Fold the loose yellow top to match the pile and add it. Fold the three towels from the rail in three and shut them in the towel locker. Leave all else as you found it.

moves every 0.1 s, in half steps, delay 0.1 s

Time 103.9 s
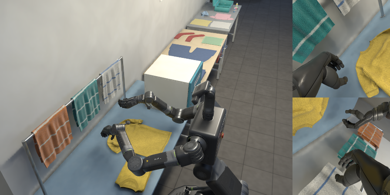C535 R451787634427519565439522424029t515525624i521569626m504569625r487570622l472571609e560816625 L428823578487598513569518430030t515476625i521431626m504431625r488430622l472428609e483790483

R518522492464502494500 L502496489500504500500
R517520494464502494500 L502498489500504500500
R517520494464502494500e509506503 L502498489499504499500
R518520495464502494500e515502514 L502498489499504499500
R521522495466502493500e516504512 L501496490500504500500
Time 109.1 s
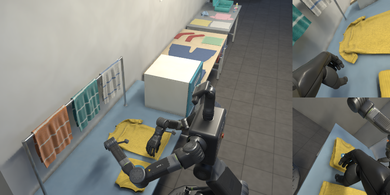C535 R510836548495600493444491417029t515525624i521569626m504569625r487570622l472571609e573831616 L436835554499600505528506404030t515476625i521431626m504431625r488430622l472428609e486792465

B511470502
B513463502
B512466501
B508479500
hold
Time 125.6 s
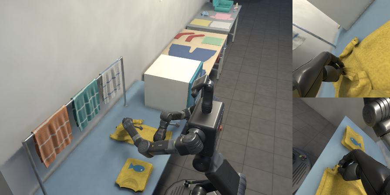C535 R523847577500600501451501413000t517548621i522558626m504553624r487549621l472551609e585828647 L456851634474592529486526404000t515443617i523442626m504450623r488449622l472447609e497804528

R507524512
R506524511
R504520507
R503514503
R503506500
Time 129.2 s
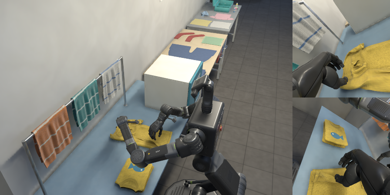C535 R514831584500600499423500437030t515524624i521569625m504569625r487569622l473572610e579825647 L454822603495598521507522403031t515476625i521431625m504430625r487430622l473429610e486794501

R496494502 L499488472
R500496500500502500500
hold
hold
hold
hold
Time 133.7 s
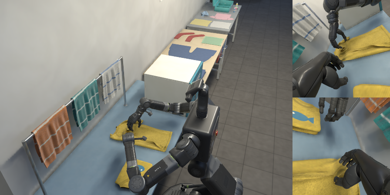C535 R473831610501600507416505447045t515517624i521577625m504577626r487577622l472580609e559812643 L470822557498599514508514401031t515476625i521431625m504430625r487430622l473429610e486794452

R486506558504496501500 L587516530500514500500
R490506557503496500500 L592516540500514500500
R496508557503496500500 L598518551499514499500
R502510554501496501500 L601518559500512500500
R504508551503496503500 L600518566501512499500
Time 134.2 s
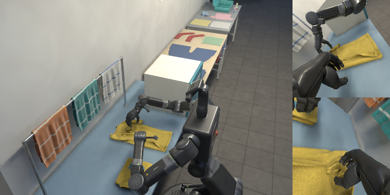C535 R470833624501600509418506444045t515517624i521577625m504577626r487577622l472580609e560809646 L492827566500599514497514401031t515476625i521431625m504430625r487430622l473429610e485799458

R510508545 L593516565500512500500
R510506534503498500500 L578512557500510500500
R511504524 L558510543
R506500511 L533506526
R503498503501500501500
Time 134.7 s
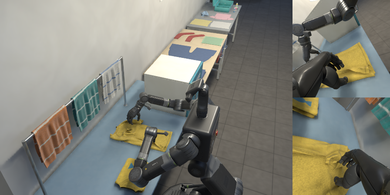C535 R472835633500599511419506442045t515517624i521577625m504577626r487577622l472580609e563808649 L510830580501599514490514401031t515476625i521431625m504430625r487430622l473429610e484808476

hold
L501498496500502500500
hold
hold
hold
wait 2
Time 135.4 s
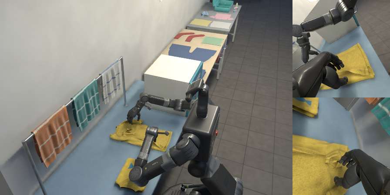C535 R472835633499599511418506442045t515517624i521577625m504577626r487577622l472580609e563808649 L511830580502599514489514402031t515476625i521431625m504430625r487430622l473429610e485808478

hold
R500498497
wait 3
Re495510487
Re489528471
Re483540454
Re479544447
Re477538443
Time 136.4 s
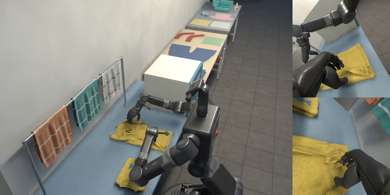C535 R472836633499599511419506442045t515517624i521577625m504577626r487577622l472579609e562813644 L511831580502599513489514402031t515476625i521431625m504430625r487430622l473429610e485808478

Re474536440
Re473530439
Re477522451
hold
hold
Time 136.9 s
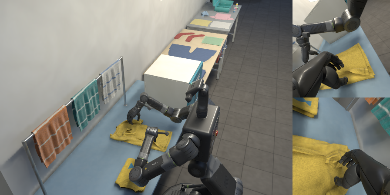C535 R472836633499599511419506442045t515517624i521577625m504577626r487577622l472579609e556821631 L511830580502599514489514402031t515476625i521431625m504430625r487430622l473429610e485808478

hold
R504498504 L509502511
R506500508 L519504523500502500500
R508504515 L531510540500506500500
R508506521 L540514554500508500500
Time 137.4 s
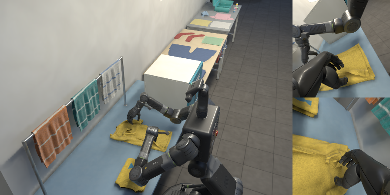C535 R472836634499599511418506442045t515517624i521577625m504577626r487577622l472579609e556821630 L512831582502599514488514402031t515476625i521431625m504430625r487430622l473429610e485809481

R509508525 L549518565500508500500
R511510527 L555518570501508501500
R511510529500498500500 L557518573501508501500
R511510529 L557518573503510500500
R511508529 L557520573501510499500
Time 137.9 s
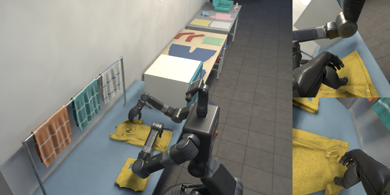C535 R474838640499599511419506442045t515517624i521577625m504577626r487577622l472579609e558821633 L524835597502599513482514403031t515476625i521431625m504430625r487430622l473429610e488814498

R511508527 L555520570500510500500
R511508527 L552516568501508501500
R509508522 L547514561501508501500
R508506518 L538512547
R506504511 L528508532501504499500e515496533
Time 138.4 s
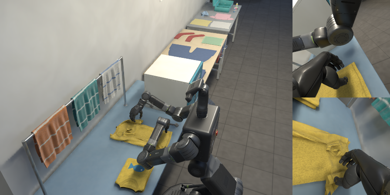C535 R476841647499599511419506442045t515517624i521577625m504577626r487577622l472579609e561820635 L536840615503599513474514404031t515476625i521431625m504430625r487430622l473429610e496815517

L515502517
hold
hold
hold
hold
hold
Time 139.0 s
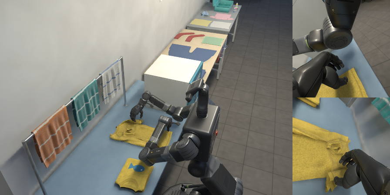C535 R477842649499599511419506442045t515517624i521577625m504577626r487577622l472579609e561820636 L540841619504599514473514405031t515476625i521431625m504430625r487430622l473429610e498815521

Re506492514
Re515484531
R500496500e523476543
Re523474543
R501496499
Re509490517
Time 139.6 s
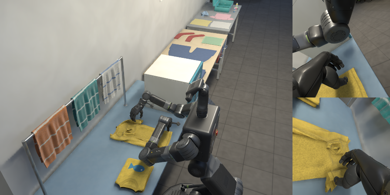C535 R477842649500599511419506442045t515517624i521577625m504577626r487577622l472579609e565817643 L540842619504599514473514405031t515476625i521431625m504430625r487430622l473429610e498815521

hold
hold
hold
R501498499 L501500499t500499500m500501500
R502502504 L504504504e499494507
R502508507 L509510511t500498500i500501500r500501500l500501500e498488514
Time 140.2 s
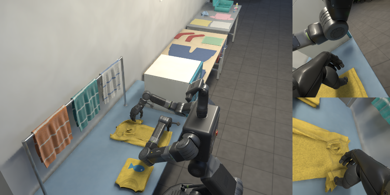C535 R477842649499599511419506442045t515517624i521577625m504577626r487577622l472579609e566815645 L540842619504599514473514405031t515476625i521431625m504430625r487430622l473429610e498815521

R502514513 L512518519e496480521
R503520517i500499500l500499500 L513526524r500502500e498478526
R503528517 L512534522i500501500m500501500l500501500e497478524
R502534513 L509538517499502501500i500501500e499482521
R502538504 L505540510e502494513
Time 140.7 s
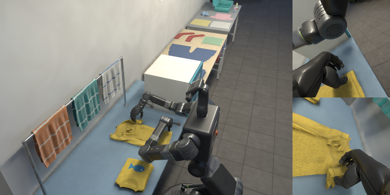C535 R477847653500599511419506442045t515517624i521576625m504577626r487577622l472579609e567816645 L543848625504599513472514405028t516474625i521432625m504432625r487432622l473430610e497810526

R500536500 L503538503e507506504
R500532497 L503532500e508512497
R500522497 L501522499e508510497
R501512496 L501512499e504506498
Le501502499
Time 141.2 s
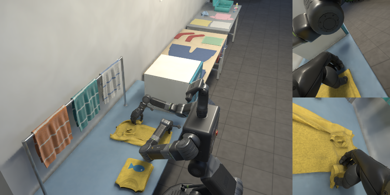C535 R477854654499599511419506442045t515517624i521576625m504577626r487577622l472579609e567818643 L543856626504599513472513405027t516474625i521432625m504432625r487432622l473430610e498811527

R501498499
R500496500500502500500
Lt499499500
hold
hold
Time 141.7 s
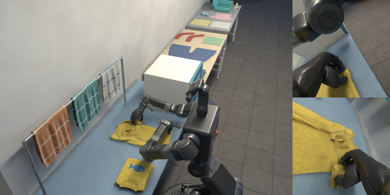C535 R477855654500599511419506442045t515517624i521576625m504577626r487577622l472579609e567818643 L543856626504599513472513405027t515474625i521432625m504432625r487432622l473430610e498811527

Lt500498500i500501500r500504500l500504500
L500502500t501490498i500505499m500503499r500506500l500506500
L501502501t500498500i500502500m500502500r500502500l500502500
L503500503t500498500i500504500m500505500r500502500l500502500
Lt500499501i500504501r500503500l500503500
L501498501i500505500m500505500
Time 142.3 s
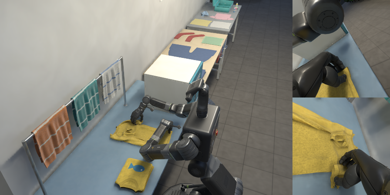C535 R477855654500599511419506442045t515517624i521576625m504577626r487577622l472579609e567818643 L543856627504599513472513405017t515469624i521436625m504436625r487437622l472435610e499811528

L501498501t500496500i500506500m500505500r500505500l500505500
L503500503t500496500m499505500
L503500503t500495500i500506500m499505500r500506500l500506500
L503500503t500495500i500506500m500505500r500506500l500506500
L501500501t501495500i500506500m500505500r500506500l500506500
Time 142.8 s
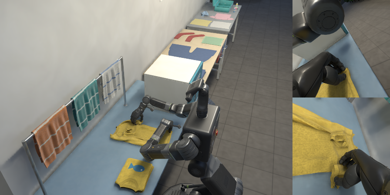C535 R477855654500599511419506442045t515517624i521576625m504577626r487577622l472579609e567818643 L543856628504599513472513405006t514464625i521443626m504443625r487443622l472441610e499811528

Lt501494500i500507499m500505500r500506500l500506499
L501502499t500494500i500507498m500506500r500506499l500506499
L501502499t500493499m500506499
Lt500492499i499502499m500504499
Lt503479491i498511495m501506497
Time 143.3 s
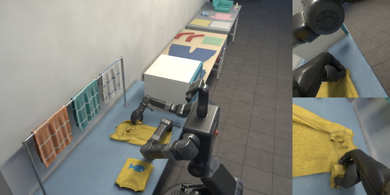C535 R477855654500599511419506442045t515517624i521576625m504577626r487577622l472579609e567818643 L544856628504599513472513405000t514459626i522450625m504450626r487453621l472451609e500811529

Lt505464480i497520490m501509494
Lt508454471i496527485m502514492
Lt508457474m502513493
Lt508461475
Rr500496500l500497500 Lt508464476
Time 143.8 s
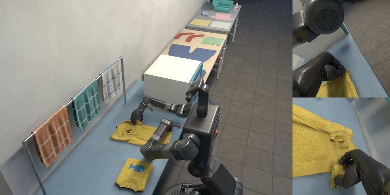C535 R477855654500599511419506442045t515517624i521576625m504577626r487577622l472579609e567818643 L544857628504599513472513405000t513447622i522452625m503451625r487453621l472451609e500812529

R503498497t501516498i500492499m500495499r500494500l500494500
R504498498t503533491i499483496m500490497
Rt505544482i499476493m500486496r500496500l500496500
R503496500t504534484i499480494m500487497r500494500l500494500
R503496500t502518491i500486496m500490498r500493500l500493500
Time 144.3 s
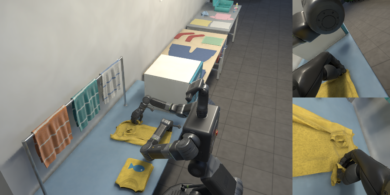C535 R478855654500599511419506442003t517546617i520561622m504567623r487571622l472573609e568818643 L544857628504599513472513405000t513446622i522452625m503452625r487453621l472451609e500812529

R504496501t503516492i500483495m500492499r500493500l500493500
Rt503516491i500481493m501491498r500494500l500494500
R503498500t503519489i499479492m501490497r500495500l500495500
R503498500t503520489i499479492r500495500l500496500
Rt503521488i499478492m500490497l500497500
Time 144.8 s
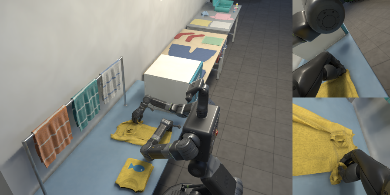C535 R478855654500599511419506442000t517549617i521561624m504560623r487561622l472563609e568818643 L544857628504599513472513405000t513446622i522452625m503452625r487453621l472451609e500812529

R503496500t503522487i500477491r501497500l501497500
R504496498t503523486i499476490m500489496r501497500l501497500
R506496500t503524486i497476490m501489496r500497500l500497500
Rm501489495r500497500l500497500
Rt504522486i490482492m501487495r500497500l500497500
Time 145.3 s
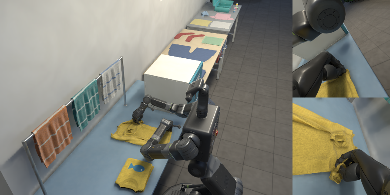C535 R479855655500599511419506442000t517553617i530555624m504559624r488556622l473558609e569818644 L544857628504599513472513405000t513446622i522452625m503452625r487453621l472451609e500812529

Rt505522486i493478490
Rr500498499l500498500
Ri495476489m502484493r500498499
Rt508523485l500498500
Ri497475488r500498500
Rm502483492
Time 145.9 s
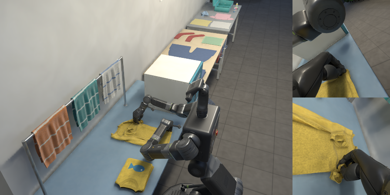C535 R479855655500599511419506442000t512554617i523558625m502560627r487552622l472553609e569818644 L544857628504599513472513405000t513446621i522452625m503452625r487453621l472451609e500812529

Rr500498500
hold
Ri497474488
hold
Rt509524485
Rt509525484m504483492r500498500l500499500
hold
Ri497473487m503482491
Rt508525483
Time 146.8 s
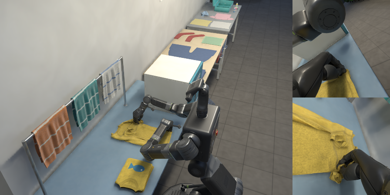C535 R479855655500599511419506442000t512553618i522557626m504561628r487550622l472552609e569818644 L544857628504599513472513405000t513446621i522452625m503452625r487453621l472451609e500812529

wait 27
R500488497503500500500 L500494497503498500500
R500476494506502500500 L498490493507498498500
R495462490510502498500 L497484489510500498500
R494454486511502497500i497473487 L497480486511500497500
R490446482513504498500 L497478486513500495500i495525486
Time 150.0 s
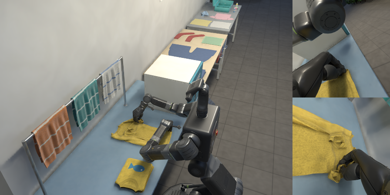C535 R478849654501599516418510444000t512554618i522557626m504561628r487550622l472552609e568817645 L543855627505598518472519406000t513446621i522452625m503452625r487453621l472451609e498813525

R488446478513504498500 L494480483513498495500
R485446472513504498500 L492484482514500497500
R482450467513504498500 L494486480514500497500
R479454461513506498500l500499500 L495486479514500497500
R476458458513506498500 L495488479513500495500t501512503i499499500m501497500r500496500l500496500
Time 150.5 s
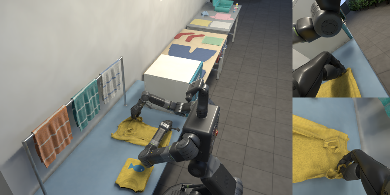C535 R474838648503596526416517448000t512553618i522557626m504561628r487550622l472551609e563814644 L542851624508595529474530408000t514445621i522451625m503452625r487453621l472451609e496816517

R475462457513504498500 L494490480511500497500t500512502
R475468457510504498500 L495492482510500498500i500499500
R478474463508502500500 L495496485507500498500t500502499i500504499m500500499
R485482472506502500500 L498498487506500497500t499504500i500502499m500499500
R492490485 Lt499505501i500501500
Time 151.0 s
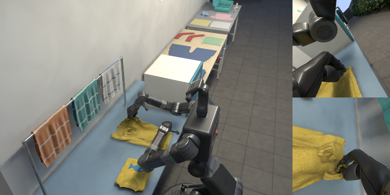C535 R469831639505594534415521452000t512554618i522557626m504561628r487550622l472551609e555811641 L540850620510593536474537411000t514449620i523449626m503452624r487449621l472447609e496818511

L501498496t498506501
R500498497 Li501499500m500498501
Lt498505500
Lt497505500
L500498497i501498501
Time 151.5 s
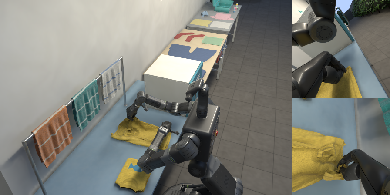C535 R468831639505594534415522452000t512554618i522557626m504561628r487550622l472551609e555811641 L540850620510593536475538411000t514451619i524451625m504452624r487449621l472447609e496818510

Lt497505501m499497502
L500498497i502496501
Lt496505501
L500498497
Lt496505500
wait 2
Re500494506
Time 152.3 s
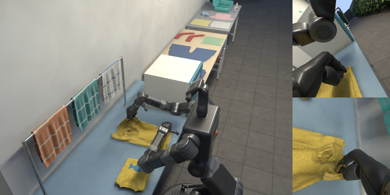C535 R468831639505594534415521452000t512554618i522557626m504561628r487550622l472551609e555811641 L540850620510593536475538411000t514453618i524452625m503453625r487449621l472447609e496818510

Re503484520
Re508472532
Re508468535
hold
Lm500497501
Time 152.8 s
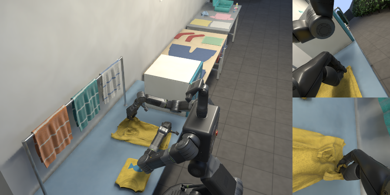C535 R468831639505594534415522452000t512554618i522557626m504561628r487550622l472551609e556807645 L540850620510593536475538411000t514453618i524452625m503453625r487449621l472447609e495818510

hold
L500498497
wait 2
L503498503496500502500t496503501i503495502
L503498508490502505500t496507501i502493502m499495501r500498501l500498501
L503498517483502506500t496515503i502487503m499489502r500492501l500492501
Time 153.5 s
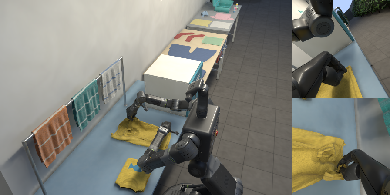C535 R468831639505594534415521452000t512554618i522557626m504561628r487550622l472551609e556806646 L540850620510593535475537411000t514453618i525451625m503452624r487449621l472447609e495818510

L504500523479502508500t495515503i500490502m499491502r500493500l500494500
L505502524473502508500t499514502i499491501m500489500r501491500l502493499
L505504524471504508500t501513502i498487501m501488500r500488500l500492500
L504508523472504509500t502509502i498490500r500490500l500491500
L502514518475504509500t502504502l500492500
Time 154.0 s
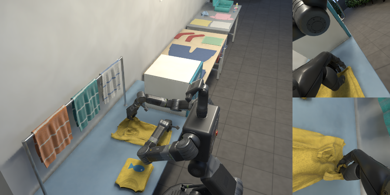C535 R468831639505594534415521452000t512554618i522557626m504561628r487550622l472551609e556806646 L541851625505598517471518406022t511472621i526434628m503437626r488437622l473437609e495810524

L502518510482502508500t502500501i498500498l500495500
L500516503490502505500i498502498
L501514499i498502498
L500510497t501499501
L501506499500500500500m501500499
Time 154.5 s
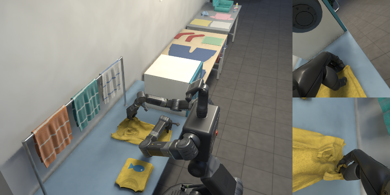C535 R468831639505594534415521452000t512554618i522557626m504561628r487550622l472551609e556806646 L540855627501600504468504405030t513476623i522431626m503432626r487431622l472429609e498806532

Li499501500
Lt501499501
hold
hold
Lt501500500
L501502499
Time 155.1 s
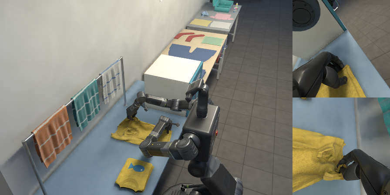C535 R468831639505594534415521452000t512554618i522557626m504561628r487550622l472551609e556806646 L541856627501600504468504405028t514474625i521432626m504432625r487431622l472429609e498807532

L501504499
L501506499
L500504497
L501506496
hold
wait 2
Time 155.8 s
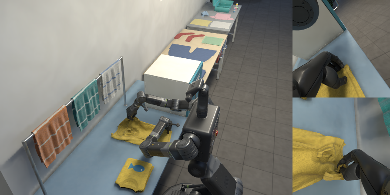C535 R468831639505594534415521452000t512554618i522557626m504561628r487550622l472551609e556806646 L541857627501600504468504405028t514474624i521432626m504432625r487431622l472429609e498807532

Lt501499500i500503499r500504500l500504500
L500504497t502488497i500509498m500503499r500507500l500507500
Lt503476493i499514496m500506498
L500502497t504470488i499516494m500508497
L500500497t504469484i499517493m500510497r500503500l500502500
L500500494t503478489r500503500l500503500
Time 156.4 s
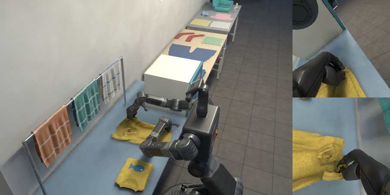C535 R468831639505594534415521452000t512554618i522557626m504561628r487550622l472551609e556806646 L541858627501600503468503405002t516457620i520443623m504437623r487438622l472436609e499808532

Lt502483492i500513496m500505499
L500502497t502487495i500512497m500503500r500503500l500503500
L500504497t501493498i500509498r500503500l500503500
Lt500498500i500507499m500501501r500503500l500503500
L500504497t500500501i500505499r500503500l500503500
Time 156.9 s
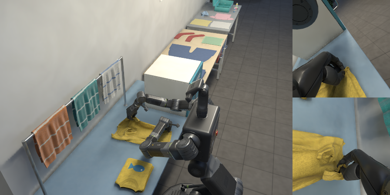C535 R468831639505594534415521452000t512554618i522557626m504561628r487550622l472551609e556806646 L541858627501600504468504405000t516456620i520442624m504441624r487443622l472441609e498808531

Lt500502501i500504499
Lt499503501i500503499
L500506494t499506502i500501500m500499500r500498500l500498500
L498504493i500499500r500499500l500498500
Lt500499500i500503499m500501500r500501500l500501500
Lt501492497i500507497m500503499
Lt501488495i500510496m500505498
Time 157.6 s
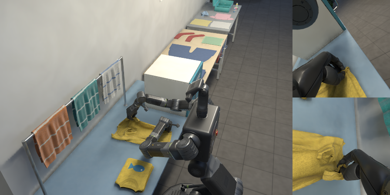C535 R468831639505594534415521452000t512554618i522557626m504561628r487550622l472551609e556806646 L541858627501600504468504405001t516457621i521443625m504440624r487444622l472442609e498808531

L498506496t503478489i499515494m500507497
Lt505469482i499521491m501509496
L498504493t505468481i499521490m501509496
Lt506468480i501523489m501510496r500501500l500501500
Lt507468480i503524489r500502500
Li502525489m500511496l500502500
